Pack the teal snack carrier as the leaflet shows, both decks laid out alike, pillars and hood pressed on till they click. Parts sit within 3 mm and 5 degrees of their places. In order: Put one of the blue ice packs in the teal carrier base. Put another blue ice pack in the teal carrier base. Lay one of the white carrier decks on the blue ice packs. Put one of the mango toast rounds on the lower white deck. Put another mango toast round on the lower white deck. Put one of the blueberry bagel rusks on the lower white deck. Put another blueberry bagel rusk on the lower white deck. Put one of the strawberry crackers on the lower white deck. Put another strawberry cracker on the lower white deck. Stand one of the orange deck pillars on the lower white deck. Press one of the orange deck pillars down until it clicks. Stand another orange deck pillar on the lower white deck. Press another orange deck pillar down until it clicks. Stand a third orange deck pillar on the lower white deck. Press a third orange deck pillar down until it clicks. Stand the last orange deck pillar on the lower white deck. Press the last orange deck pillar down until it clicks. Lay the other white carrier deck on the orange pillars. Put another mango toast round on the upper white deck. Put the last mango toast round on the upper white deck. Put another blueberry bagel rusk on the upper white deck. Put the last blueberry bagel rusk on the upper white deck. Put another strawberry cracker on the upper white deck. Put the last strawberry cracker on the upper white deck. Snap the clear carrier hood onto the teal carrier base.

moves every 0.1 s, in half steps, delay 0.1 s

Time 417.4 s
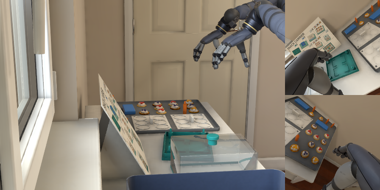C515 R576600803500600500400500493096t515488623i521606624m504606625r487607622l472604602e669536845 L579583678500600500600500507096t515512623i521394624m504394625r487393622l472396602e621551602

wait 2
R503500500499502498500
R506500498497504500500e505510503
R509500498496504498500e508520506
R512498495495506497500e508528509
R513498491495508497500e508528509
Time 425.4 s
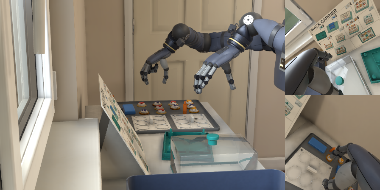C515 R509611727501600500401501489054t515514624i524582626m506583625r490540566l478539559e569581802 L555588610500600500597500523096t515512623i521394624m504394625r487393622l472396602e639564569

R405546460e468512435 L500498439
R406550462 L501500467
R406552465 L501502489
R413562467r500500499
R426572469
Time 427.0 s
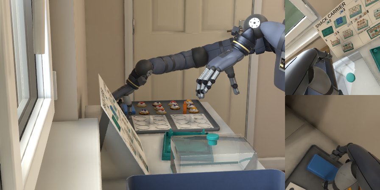C515 R474646713500600500401500490060t515509624i524585626m506585625r490540566l478539559e560594768 L555588599500600500597500523096t515512623i521394624m504394625r487393622l472396602e646565567

R500518500t500505500i500496500m500495500
R500510500i500496500m500495500
Rt500504500i500495500m500495500
R501502502t500504500i500495500m500495500
Rt500504500i500495500m500495500
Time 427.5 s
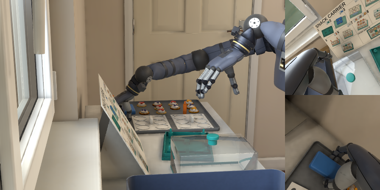C515 R474649712500600500401500489049t515514624i524579626m506579625r490540566l478539559e560595768 L555588599500600500597500523096t515512623i521394624m504394625r487393622l472396602e646565567

Rt500499500i500499500m500499500
Rt501514498i499493499m500494498r500500499
Rt502530493i499486497m500487496r500500497l501500497
Rt504542486i498480495m500481493
Rt503540487r500500497
R500496500t504541486i498478495m499479493r500500497l501501498
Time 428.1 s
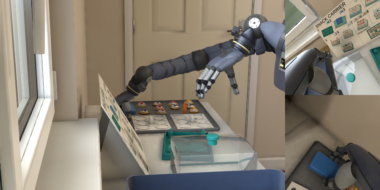C515 R474650712500600500401500490044t515517624i524576625m506576625r490540563l479539557e560595768 L555588599500600500597500523096t515512623i521394624m504394625r487393622l472396602e646565567

R500478500l501501498e495482507
R500456500r500500497l500500498e494474511
R505430493500502500500l500500498
R517414483500504500500r500501497l500500498
R534418466500506500500
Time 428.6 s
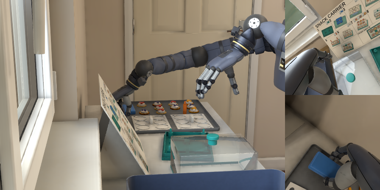C515 R475638711500600500400500491043t515517624i524576625m506576625r490540559l479540553e558589770 L555588599500600500597500523096t515512623i521394624m504394625r487393622l472396602e646565567

R551436448500506500500r500501498l500501498
R564462434500504500500
R570480429500504500500
R573494426499506498500r500501499l500501499e496500471
R575500425499506498500
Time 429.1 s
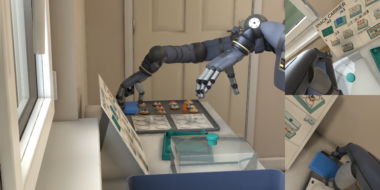C515 R489627698499600500400499495043t515517624i524576625m506576625r490541557l478541551e558587767 L555588599500600500597500523096t515512623i521394624m504394625r487393622l472396602e646565567

R573502426500506500500
R573504426502506499500r499502499
R572502424502504499500
R573504426500504500500e503506442
R573510426500506500500e506506439
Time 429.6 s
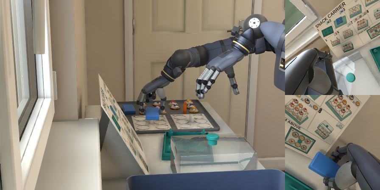C515 R512627676500600500400500501043t515517624i524576625m506576625r490543556l478542551e558590752 L555588598500600500597500523096t515512623i521394624m504394625r487393622l472396602e646565567

R570520429500506500500e510512436
R564542437500504500500e516524442
R553560449499504498500e519532452
R534564468499504498500
R515556487500504500500
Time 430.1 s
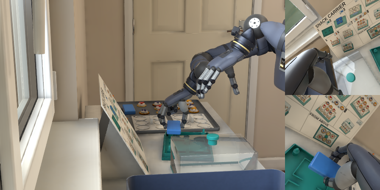C515 R528636660500600500400500506043t515517624i524576625m506576625r490543556l478542551e561595739 L555588598500600500597500523096t515512623i521394624m504394625r487393622l472396602e646565567

R503534497
R500510500
hold
hold
R502508499499498498500
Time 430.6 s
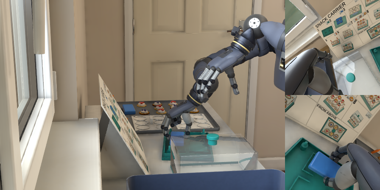C515 R530644658500600500400500507043t515517624i524576625m506576625r490543556l478542551e563599737 L555588599500600500597500523096t515512623i521394624m504394625r487393622l472396602e647565567

R502518499500498497500
R502518499
R500514497
R500512500
R501510502
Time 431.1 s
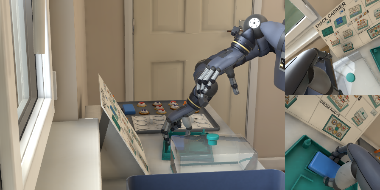C515 R530648658501600500400501507043t515517624i524576625m506576625r490543556l478542551e564600737 L555588598500600500597500523096t515512623i521394624m504394625r487393622l472396602e647565567

hold
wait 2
Rt502522495i499489498m500490497
R500500500t500499500i500499500m500499500
Rt500499500i500501500m500501500
Rt500498500i500503500m500503500
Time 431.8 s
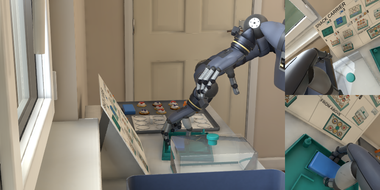C515 R530649658501600500400500507046t515515625i524576625m506576625r490543556l478542551e564601737 L555588599500600500597500523096t515512623i521394624m504394625r487393622l472396602e647565567

Rt500498500i500504500m500504500
Rt500495500i500505500m500506500r500499502l500499501
Rt500497500i500502500m500507501r501496504l501497503
R498494501t500499500m500508501r500499505l500499504
R498472501t500502500m500508501r500499503l501499503
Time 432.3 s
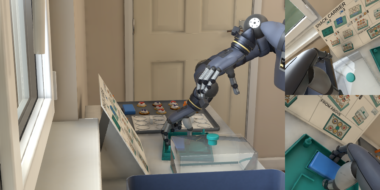C515 R530649658501600500400501507055t515511625i524582625m506580625r490541559l478540553e564601737 L556588599500600500597500523096t515512623i521394624m504394625r487393622l472396602e647565567

R494452511t500498500i500503500m500511500r500501504l501500506
R483450538500496500500m500503500e480474541
R472462569500494500500m500498500r500501503l500500504e478478572
R464480590m500495500r500500502e484488588
R459492596500496500500e492494594
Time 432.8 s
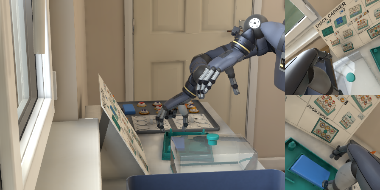C515 R526638668500600500400500504061t515509625i524584625m506587626r490542564l479539559e560596745 L555588598500600500597500523096t515512623i521394624m504394625r487393622l472396602e646565567

R460498598500494500500r500499501e499498596
R462502596500494500500r500499501e504496594
R462502596500494500500
R460502598500494500500
R460502598500494500500
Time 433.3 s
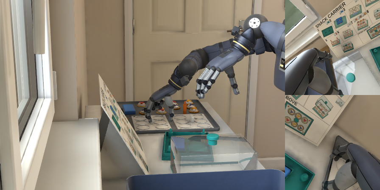C515 R513638697500600500400500498060t515509625i524584625m506585625r490540566l478539560e561595776 L555588599500600500597500523096t515512623i521394624m504394625r487393622l472396602e646565567

R460502598500494500500
R460502598500496500500e524486574
R460500598500496500500e525480568
R460500598500494500500
R460502598500494500500
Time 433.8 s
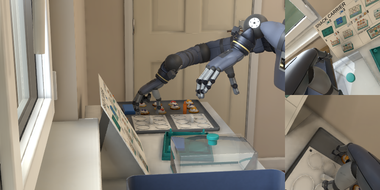C515 R502639724500600500400500493060t515509625i524584625m506585625r490540566l478539560e568591796 L555588599500600500597500523096t515512623i521394624m504394625r487393622l472396602e647565567

R460502598500494500500
R459500596500494500500
R460502598500496500500
R460502598500496500500e522484534
R460502598500494500500e519486528
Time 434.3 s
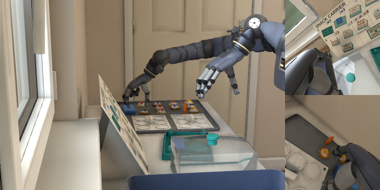C515 R491639748501600500401501488060t515509625i524584625m506585625r490540566l478539560e574589806 L555588599500600500597500523096t515512623i521394624m504394625r487393622l472396602e647565567

R462500591e515490521
R469502574500496503500e510492515
R478500554
R491498526
R498500507500500500500
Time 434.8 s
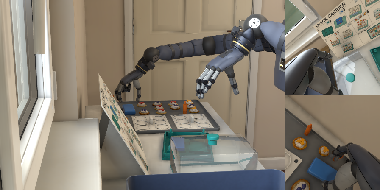C515 R483639768500600499401500485060t515509625i524584625m506585625r490540566l478539560e577586811 L555588599500600500597500523096t515512623i521394624m504394625r487393622l472396602e646565567

hold
hold
R500524497
R500546497502502499500
R499544498
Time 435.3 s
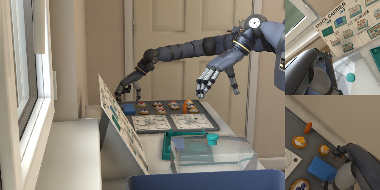C515 R483644768500600500401500485060t515509625i524584625m506585625r490540566l478539560e577588810 L555588599500600500597500523096t515512623i521394624m504394625r487393622l472396602e646565567

R500528500t500504500i500496500m500496500
R501516502i500495500m500495500
R503510500t500504500i500495500m500495500
R500506500t500504500i500495500m500495500
Rt500504500i500495500m500495500
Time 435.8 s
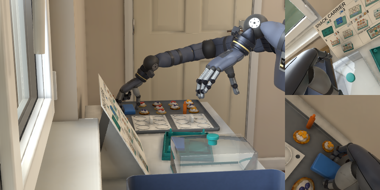C515 R483649768500600500401501485052t515513625i524579625m506580626r490540566l478539560e577590810 L555588599500600500597500523096t515512623i521394624m504394625r487393622l472396602e646565567

Rt500504500i500495500m500495500
Rt500501500i499499500m500499500
Rt501516498i499493499m500493498r500500499l501500499
Rt502532492i498486497m500486495r500500497l501500497
Rt504541486i498480495m499481493
Rt504540487i498480495r500500497l501500497
R502494499t504541486i498477494m499478493r500500497l500500498
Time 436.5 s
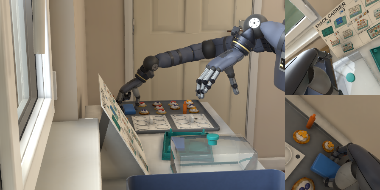C515 R483649768501600500401501485044t515517624i523576625m506576625r490540563l479539557e577590809 L555588599500600500597500523096t515512623i521394624m504394625r487393622l472396602e646565567

R502474499l500500498
R502452496r500500497l500500498
R513434478500502500500
R526428454500504500500m500479493r500501497l500501498
R541444428500506500500
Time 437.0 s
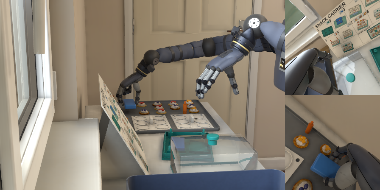C515 R484640766500600500401500486043t515517625i523576625m506575625r490540559l479540554e577587811 L555588599500600500597500523096t515512623i521394624m504394625r487393622l472396602e646565567

R549468410e489490491
R552488405500504500500t503541486r499501499l500501498
R552498405500506500500
R554502403
R555502402500504500500r500501499
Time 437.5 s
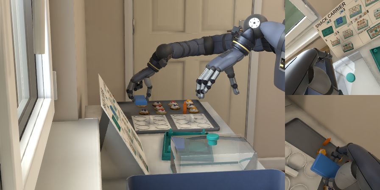C515 R497632743500600500400500491043t515517625i524575625m506576625r490542557l478541551e574586807 L555588599500600500597500523096t515512623i521394624m504394625r487393622l472396602e646565567

R555502402500506500500e471510454
R554502403
R552498405500504500500
R554500403502506499500
R554502403500506497500
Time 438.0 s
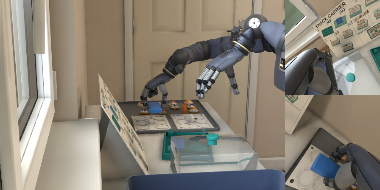C515 R512633716499600500400499495043t515517625i524575625m506576625r490542556l478541551e566590794 L555588599500600500597500523096t515512623i521394624m504394625r487393622l472396602e646565567

R555502402499504498500e473510420
R554500403500504500500e476508415
R554500403500504500500e481510408
R554502403500504500500e489512404
R554502403500504500500e495512399
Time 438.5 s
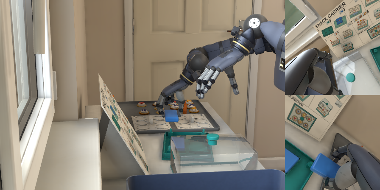C515 R528633690500600500400500500043t515517625i524575625m506576625r490542556l478541551e560594770 L555588599500600500597500523096t515512623i521394624m504394625r487393622l472396602e646565567

R555502405500504500500e500508399
R555506405500506500500e507508398
R554516406500506500500e516510399
R549530413500504500500e522516409
R534542439498504501500e523520438
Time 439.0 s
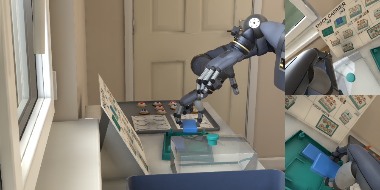C515 R543636664500600500400500505043t515517625i524575625m506576625r490542556l478541551e561597742 L555588598500600500597500523096t515512623i521394624m504394625r487393622l472396602e646565567

R519546467
R506530489
R502510499500500500500
hold
hold
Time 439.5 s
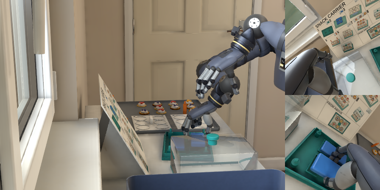C515 R548644655499600500400499507043t515517625i524575625m506576625r490542556l478541551e565601733 L555588599500600500597500523096t515512623i521394624m504394625r487393622l472396602e647565567

R498506501e497496500
R497514503500502497500e496492498
R497516503e496492498
R500514500e497492497
R500512500
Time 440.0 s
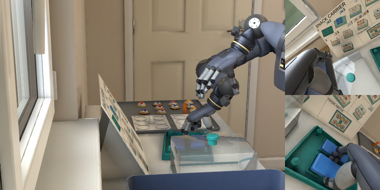C515 R548647655501600501400501508043t515517625i524575625m506576625r490542556l478541551e565599733 L555588599500600500597500523096t515512623i521394624m504394625r487393622l472396602e646565567

R501510502
hold
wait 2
R500500500t503532491i499483496m499484495
Rt501511498i500494499m500494498
Rt500499500i500501500m500501500
